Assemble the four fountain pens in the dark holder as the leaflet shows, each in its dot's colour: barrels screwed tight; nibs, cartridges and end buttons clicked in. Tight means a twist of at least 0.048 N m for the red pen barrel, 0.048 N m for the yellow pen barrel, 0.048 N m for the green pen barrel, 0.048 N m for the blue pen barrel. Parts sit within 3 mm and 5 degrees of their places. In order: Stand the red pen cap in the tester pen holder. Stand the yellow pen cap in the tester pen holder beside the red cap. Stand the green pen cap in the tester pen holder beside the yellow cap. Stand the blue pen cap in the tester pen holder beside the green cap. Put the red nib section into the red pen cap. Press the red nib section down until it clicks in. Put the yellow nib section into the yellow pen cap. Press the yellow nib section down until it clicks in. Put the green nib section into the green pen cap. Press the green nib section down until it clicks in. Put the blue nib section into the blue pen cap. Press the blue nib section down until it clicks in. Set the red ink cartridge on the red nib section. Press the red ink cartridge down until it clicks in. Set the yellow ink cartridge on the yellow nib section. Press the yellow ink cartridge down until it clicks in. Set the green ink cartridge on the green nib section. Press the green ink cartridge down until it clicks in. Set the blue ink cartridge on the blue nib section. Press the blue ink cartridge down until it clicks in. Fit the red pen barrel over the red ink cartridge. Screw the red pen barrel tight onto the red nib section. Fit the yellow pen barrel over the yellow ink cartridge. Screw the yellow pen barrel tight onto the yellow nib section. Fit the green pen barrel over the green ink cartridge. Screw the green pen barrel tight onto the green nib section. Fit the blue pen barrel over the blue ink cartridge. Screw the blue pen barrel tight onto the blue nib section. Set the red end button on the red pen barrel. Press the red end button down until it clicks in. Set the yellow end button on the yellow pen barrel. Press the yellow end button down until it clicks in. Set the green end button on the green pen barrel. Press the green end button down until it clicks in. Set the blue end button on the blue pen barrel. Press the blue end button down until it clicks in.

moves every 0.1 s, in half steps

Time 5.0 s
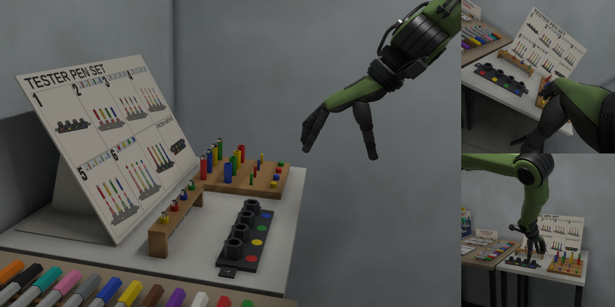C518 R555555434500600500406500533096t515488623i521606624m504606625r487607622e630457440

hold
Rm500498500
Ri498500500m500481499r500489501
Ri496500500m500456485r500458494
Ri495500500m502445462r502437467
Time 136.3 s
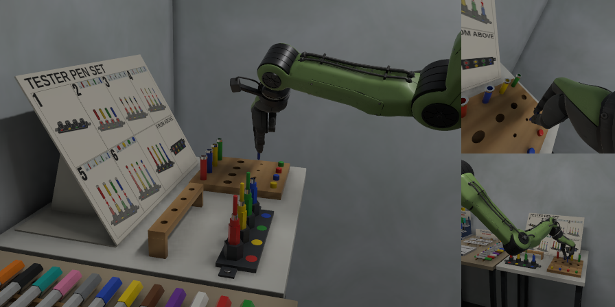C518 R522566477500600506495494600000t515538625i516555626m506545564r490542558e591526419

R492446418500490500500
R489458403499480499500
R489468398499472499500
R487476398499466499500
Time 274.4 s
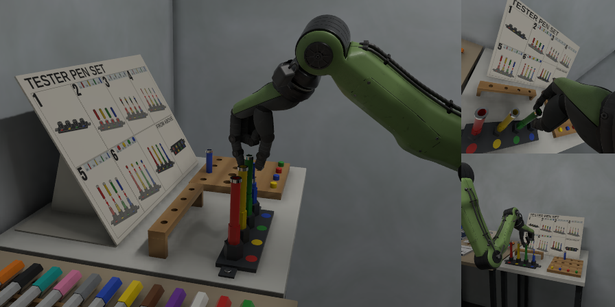C518 R514555417498600502429497570007t509531625i523561626m507544575r490541566e597543391

Rt495507500i505494500
Rt503508499i499493499
Rt507509499i495491498
Rt508506499
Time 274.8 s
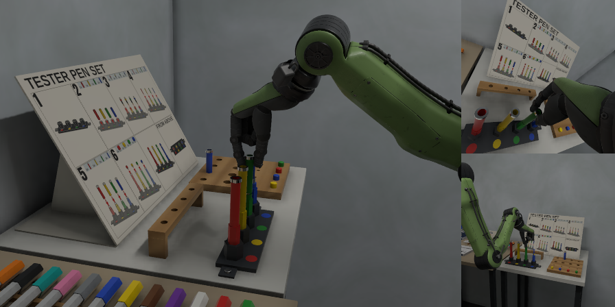C518 R514555417498600502429497570000t506539625i526555626m507544575r490541566e597543391

hold
Rt507504499i497494498
Rt507505499i496494498
Rt508505498i496494497
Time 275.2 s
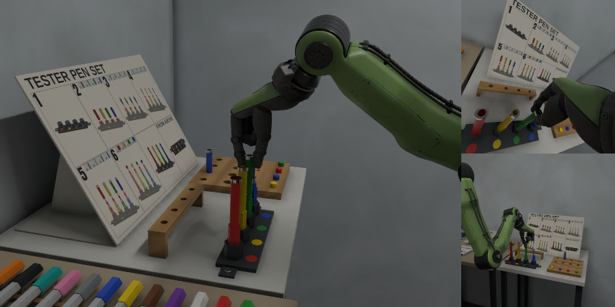C518 R514555417498600502429497570000t508537625i523556627m507544575r490541566e597543391

Rt508506498i495493497
Rt508507498i496493497
Rt508508498i497492497
Ri498492497
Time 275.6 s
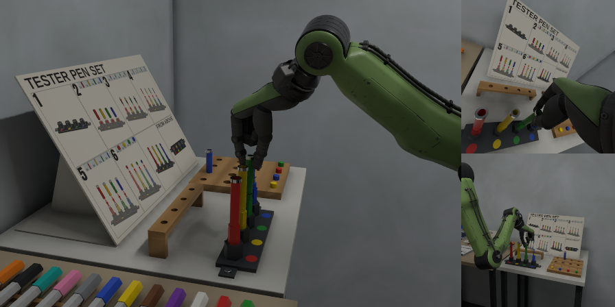C518 R514555417498600502429497570002t513534625i518558627m507544575r490541566e597543391

R500500500t504500500i498500500
Rt502498500i499502500
Rt501495499i500504500
Rt499496499i501503499
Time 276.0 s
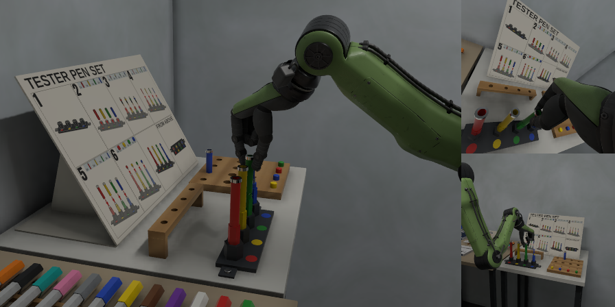C518 R514555417498600502429497570006t516532625i516561626m507544575r490541566e597543391

Rt494498500i505502500
Rt489502500i509498500
Rt488506500i511495500
Rt493507500i507494500
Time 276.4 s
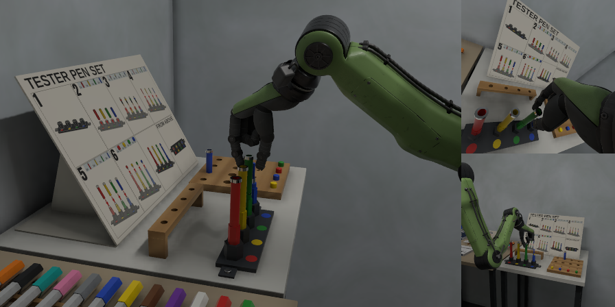C518 R514555417498600502429497570006t506532625i525560626m507544575r490541566e597543391

Rt500508499i501493499
Rt505509499i496491498
Rt507509499i495491498
Rt507504500i496494499
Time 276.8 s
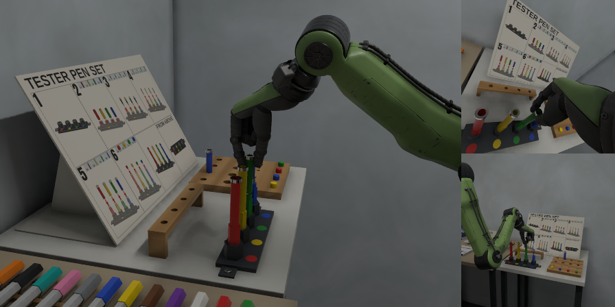C518 R514555417498600502429497570000t506539625i525554626m507544575r490541566e597543391

Rt508504499i497495498
Ri497495497
Rt508505498i496494497
Rt508506498i496494497
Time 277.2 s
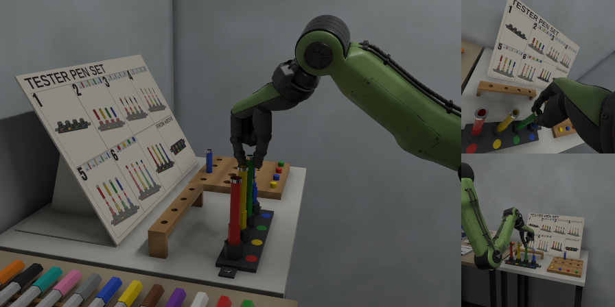C518 R514555417498600502429497570000t508536625i523556626m507544575r490541566e597543391

Rt509506498i496493498
Rt508508498i496493498
hold
Rt505509497
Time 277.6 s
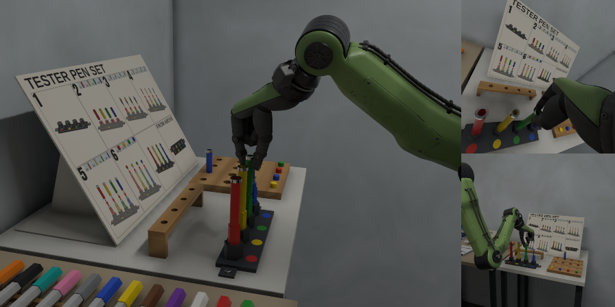C518 R514555417498600502429497570002t514534625i516559627m507544575r490541566e597543391

Rt502499500i499501500
Rt501496500i499504500
Rt501496500
Rt497497499i504502499
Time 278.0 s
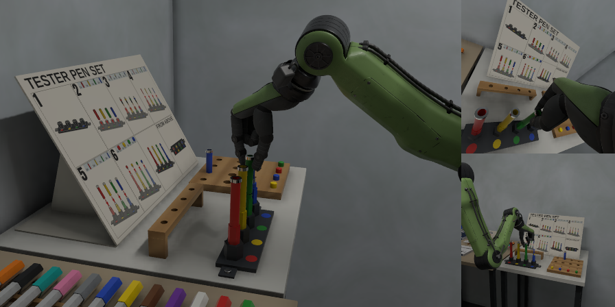C518 R514555417498600502429497570007t516531625i515562627m507544575r490541566e597543391

Rt491500500i508499500
Rt488504500i511496500
Rt490506500i509495500
Rt497507500i504494499
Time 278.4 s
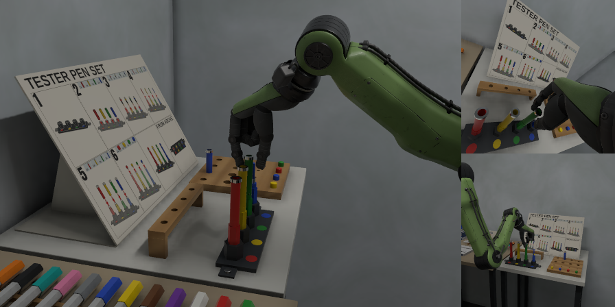C518 R514555417498600502429497570003t504533625i527559627m507544575r490541566e597543391

Rt503508499i498492498
Rt507509499i495491498
Rt508505500
Rt507504500i496495499
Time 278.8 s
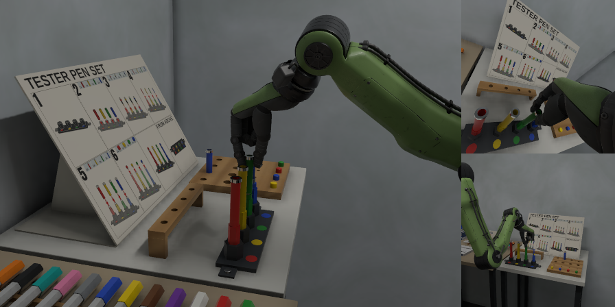C518 R514555417498600502429497570000t506538625i525555626m507544575r490541566e597543391

Rt507505499i496495498
Rt507505498
Rt508506498i496494497
Rt508506498i496493497
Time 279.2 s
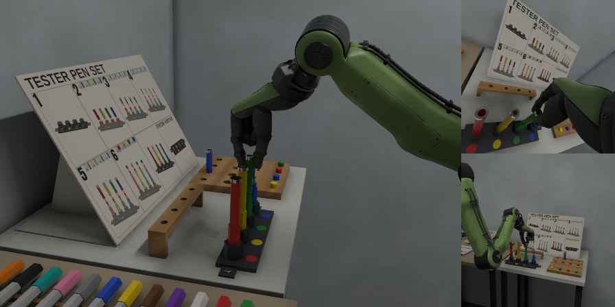C518 R514555417498600502429497570000t509536625i522557627m507544575r490541566e597543391

Rt508507498i496493497
Rt507508497i497492497
Rt506509497
Rt503500500i499500500
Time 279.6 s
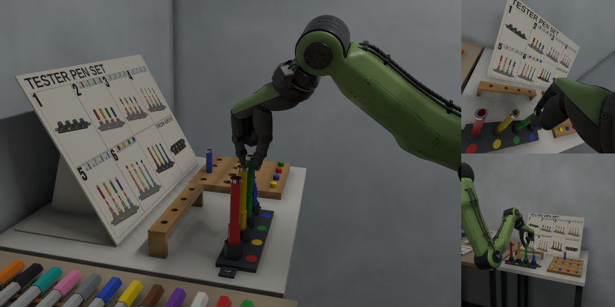C518 R514555417498600502429497570002t515534625i516558626m507544575r490541566e597543391

Rt502497500i500503500
Rt501496500i499504500
Rt498497500i501503500
R500500500t493499500i506501500
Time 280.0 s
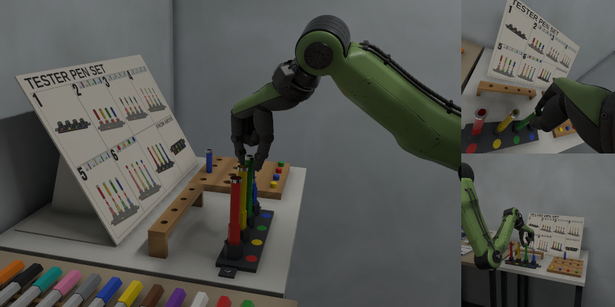C518 R514555417498600502429497570008t516530625i516562626m507544575r490541566e597543391

Rt489503500i511497500
Rt489506500i511495500
Rt494507499i506494499
Rt501508499i500493499
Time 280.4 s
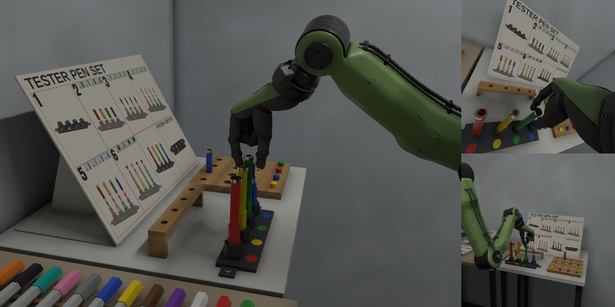C518 R514555417498600502429497570001t503535625i528558626m507544575r490541566e597543391

Rt506509499i495491498
Rt507508499i494491498
Rt507504500i496494499
Rt508504499i497495498
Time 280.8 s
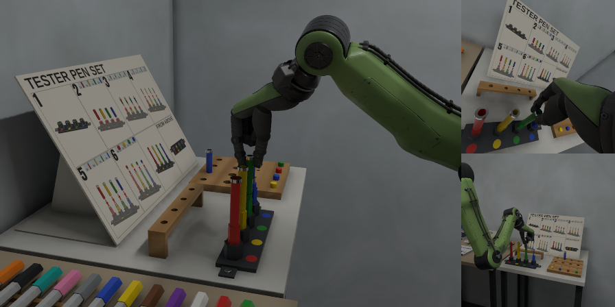C518 R514555417498600502429497570000t506539625i524555627m507544575r490541566e597543391

Ri497494497
Rt508505498i496494497
Rt508506498i496494497
Rt508506498i496493497
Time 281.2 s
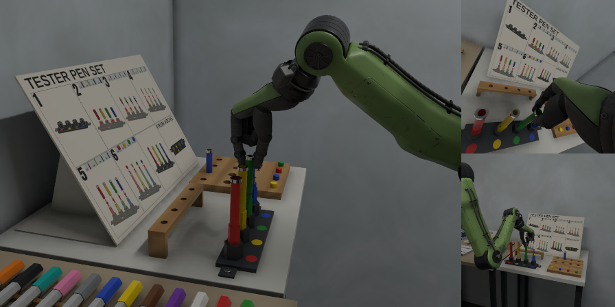C518 R514555417498600502429497570000t510536625i521557626m507544575r490541566e597543391

Rt508507498
Rt507508498i498492498
hold
Rt503499500i499502500
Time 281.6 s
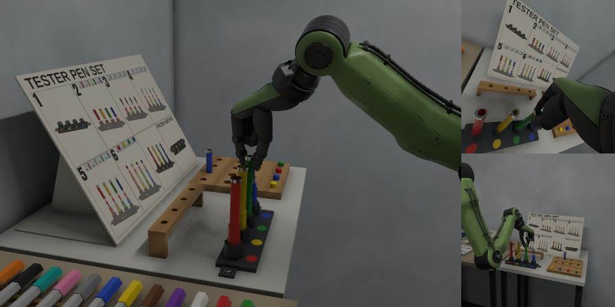C518 R514555417498600502429497570003t515534625i516559627m507544575r490541566e597543391

Rt502496500i499504500
Rt500496499
Rt495498500i504502500
Rt490501500i509499500
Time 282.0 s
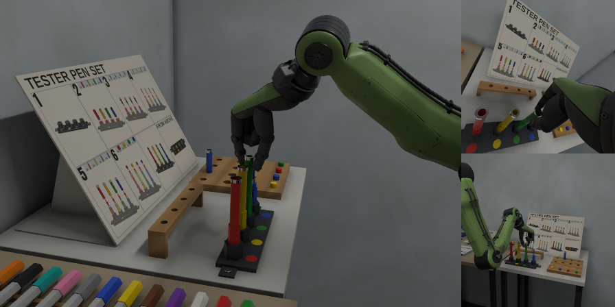C518 R514555417498600502429497570008t515530625i516562627m507544575r490541566e597543391

Rt488505500i511496499
Rt492506499i508494499
Rt498507499i502493499
Rt504508500i497492499
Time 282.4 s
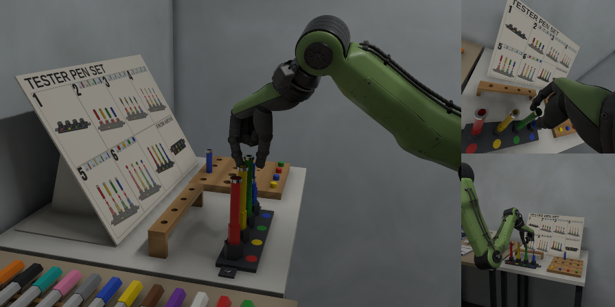C518 R514555417498600502429497570000t504536625i528557626m507544575r490541566e597543391

Rt507509499i495491498
Rt508505500i496494499
hold
Rt507504499i496494498
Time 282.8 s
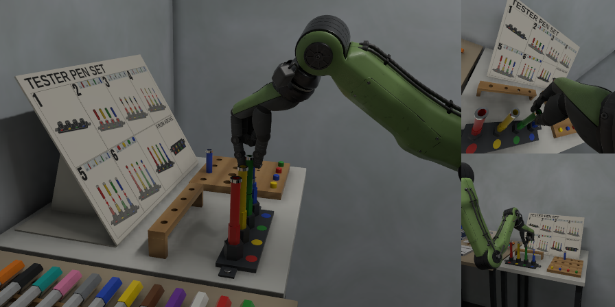C518 R514555417498600502429497570000t507538625i524556627m507544575r490541566e597543391

Rt507505498i496494497
Rt508505498i496494497
Rt508506498i496493497
Rt508507498i496493497
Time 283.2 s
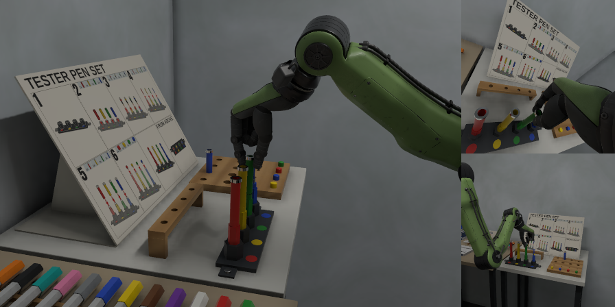C518 R514555417498600502429497570001t510535625i520557626m507544575r490541566e597543391

Rt508508497
hold
Rt503500500i499501500
Rt501497500i499504500
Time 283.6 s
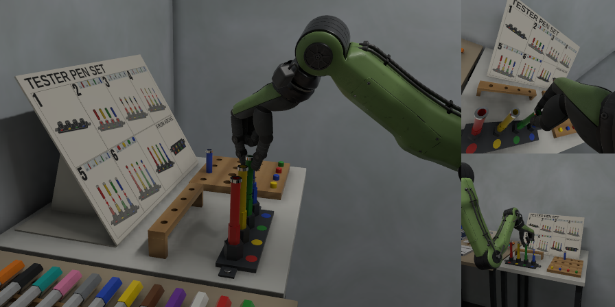C518 R514555417498600502429497570003t516534625i516559626m507544575r490541566e597543391

Rt500496500i499504500
R500500500t497497500i502503500
Rt492499500i507500500
Rt488503500i511497500
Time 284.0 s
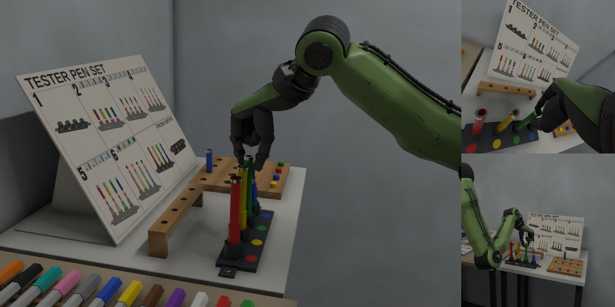C518 R514555417498600502429497570009t513530625i518563626m507544575r490541566e597543391

Rt489506500i510494500
Rt495507500i505494500
Rt503508500i499492499
Rt507509499i495491498
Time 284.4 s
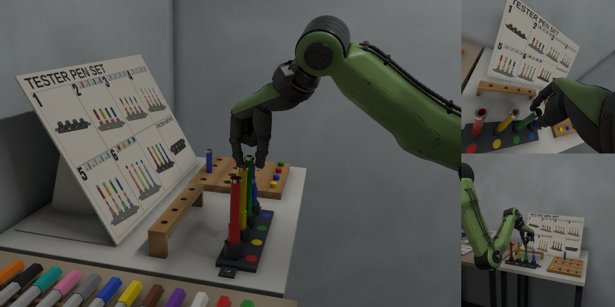C518 R514555417498600502429497570000t504537625i527555626m507544575r490541566e597543391

Rt508506499
Rt507505499
Ri497494498
Rt507505499i496494498
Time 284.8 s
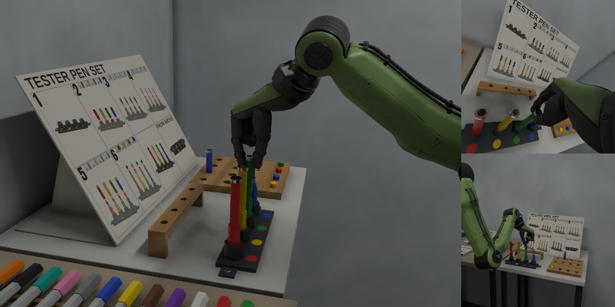C518 R514555417498600502429497570000t507538625i524555627m507544575r490541566e597543391

Rt508505498i496494497
Rt509506498i496494497
Rt508507498i496493497
Rt507508497i496492497
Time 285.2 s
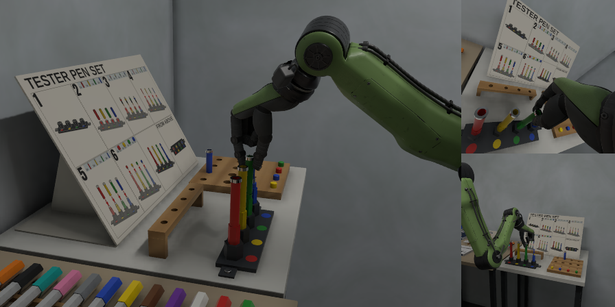C518 R514556417498600502429497570001t512535625i519558627m507544575r490541566e597543391

Rt507508497
Rt503500500i498500500
Rt502498500i499503500
Rt501496500i499505500
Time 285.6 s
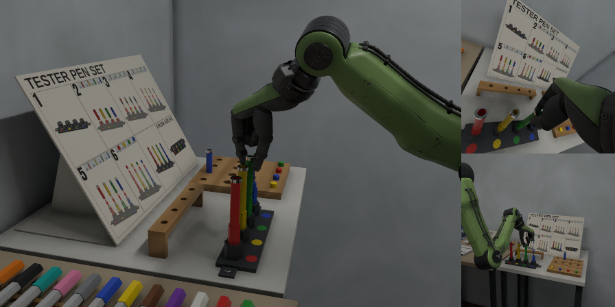C518 R514556417498600502429497570004t515533625i515560627m507544575r490541566e597543391

Rt500497500i501503500
Rt494498500i505501500
Rt489502500i510498500
Rt488505500i511495500
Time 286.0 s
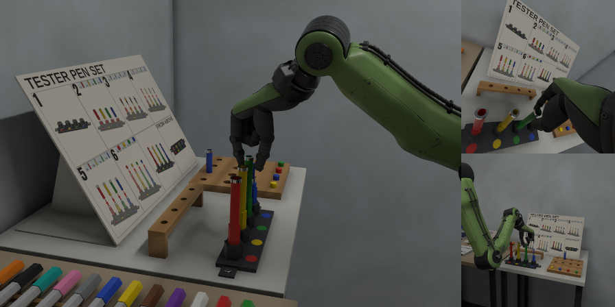C518 R514555417498600502429497570008t510530625i521562627m507544575r490541566e597543391

Rt493507499i507494499
Rt500508499i501493499
Rt505509499i496492498
Rt507509499i495491498
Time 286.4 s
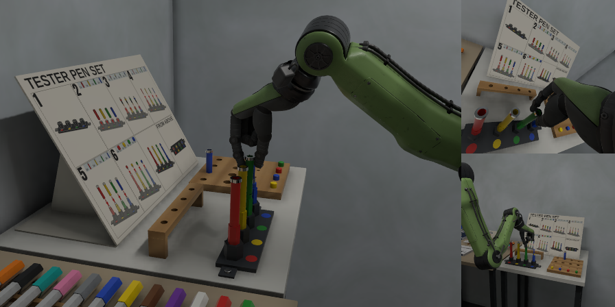C518 R514555417498600502429497570000t505538625i526555626m507544575r490541566e597543391

Rt507505500i496494499
Rt508504499i497494498
Ri497494497
Rt508505498i497494497
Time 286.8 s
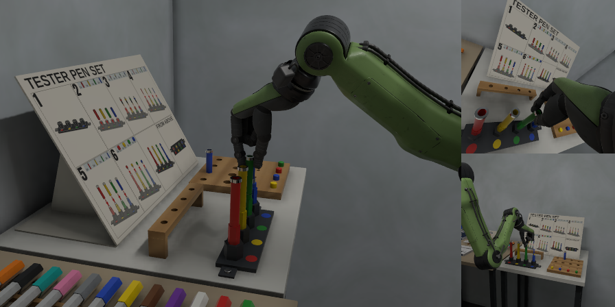C518 R514555417498600502429497570000t508537625i524556627m507544575r490541566e597543391

Rt508506498i496494497
Rt508506498i495493497
Rt508507498
Ri497492498
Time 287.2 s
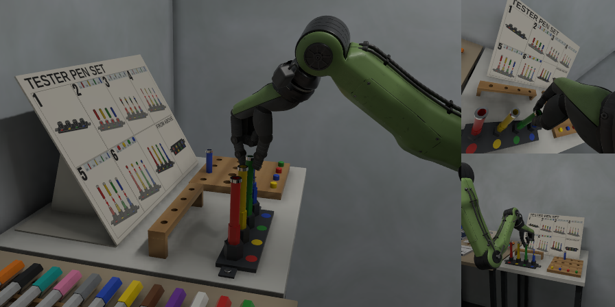C518 R514556417498600502429497570002t513534625i518558626m507544575r490541566e597543391

hold
Rt502499500i498501500
Rt501496500i499504500
Rt501496499
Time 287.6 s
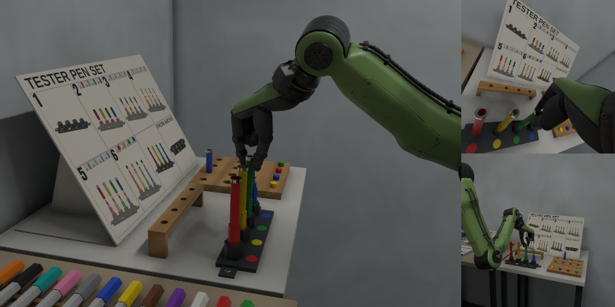C518 R514555417498600502429497570005t516532625i515560627m507544575r490541566e597543391

Rt497497500i504503500
Rt491500500i508499500
Rt488504500i511496499
Rt490506500i509495500
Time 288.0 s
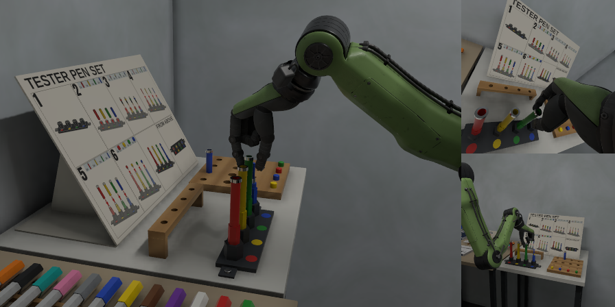C518 R514555417498600502429497570007t508531625i523561627m507544575r490541566e597543391

Rt497507500i504494499
Rt504509499i498492498
Rt508510499i495490498
Rt508505500i496494499
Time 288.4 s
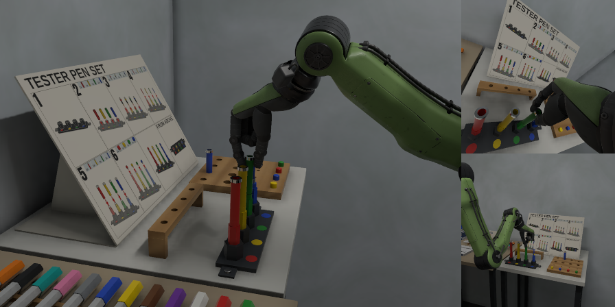C518 R514556417498600502429497570000t506539625i526555626m507544575r490541566e597543391

Ri496494498
Rt507504499
Rt507505498i496494497
Rt508506498
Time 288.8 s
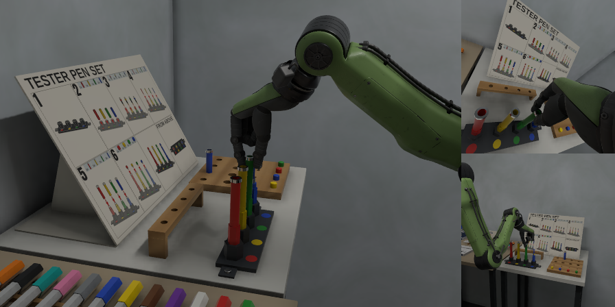C518 R514555417498600502429497570000t509536625i523556626m507544575r490541566e597543391

Rt508506498i496494498
Rt508507498i496493498
Rt508508497i496492497
hold
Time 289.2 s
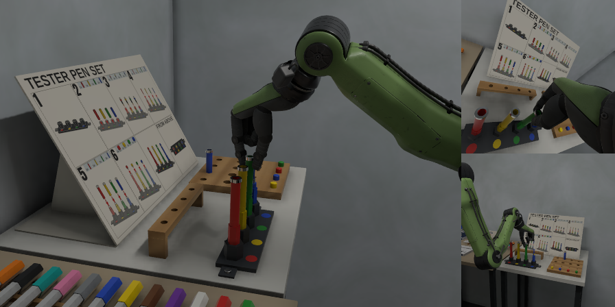C518 R514555417498600502429497570002t514534625i517558627m507544575r490541566e597543391

Rt503500500i498500500
Rt501497500i499503500
Rt501496500i499504500
R500500500t499497499i502503499
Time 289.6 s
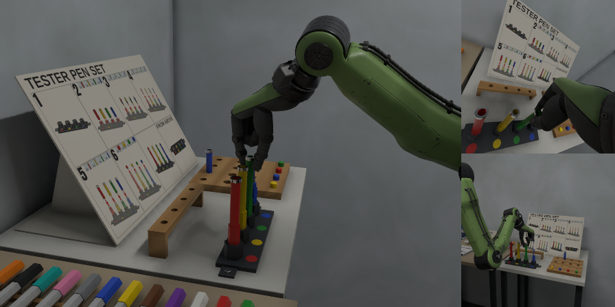C518 R514555417498600502429497570006t516531625i515561627m507544575r490541566e597543391

Rt493499500i506501500
Rt489503500i511498500
Rt488506500i510495500
Rt494507500i506494500
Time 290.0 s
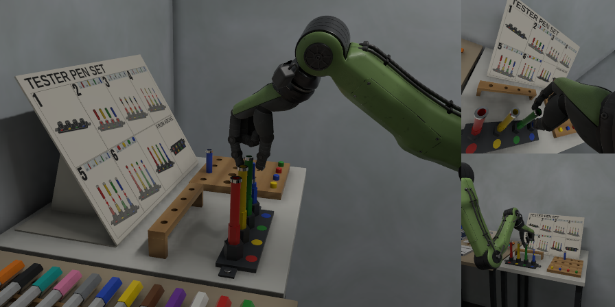C518 R514556417498600502429497570005t505532625i526560626m507544575r490541566e597543391

Rt501508499i500493499
Rt507509499i496491498
Rt508508499i495491498
Rt507504500i496494499
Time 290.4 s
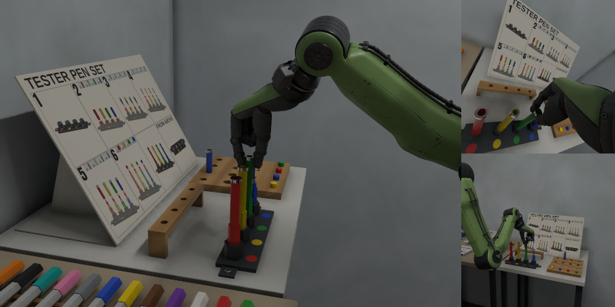C518 R514556417498600502429497570000t506539625i525555626m507544575r490541566e597543391

Ri496494498
Rt507505499
Rt508505498i496494497
Rt509506498i496494497
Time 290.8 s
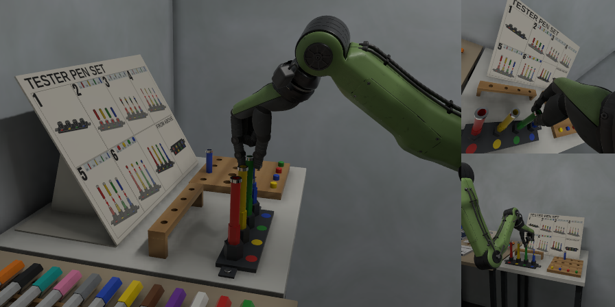C518 R514556417498600502429497570000t508537625i522556627m507544575r490541566e597543391

Ri496493497
Rt508507497i497492497
Rt507508497i497492497
hold
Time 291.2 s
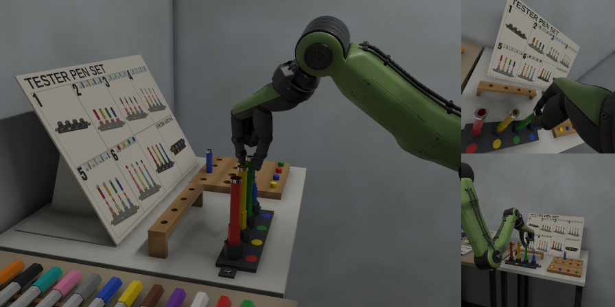C518 R514556417498600502429497570002t514534625i517558626m507544575r490541566e597543391

Rt502499500i498502500
Rt501496500i500505500
Rt499496500
Rt495497500i504502500
